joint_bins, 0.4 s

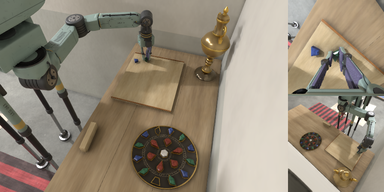R joints -108 93 87 83 -93 -93 67, 459 538 35, 0 0 -100, 67 74 0, 18. Torso joints 598. Base. Camera 862 -341 794, -28 59 -76, 90 43 0

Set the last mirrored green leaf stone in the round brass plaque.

128 131 125 127 126 125 128 0 128 128 128 128
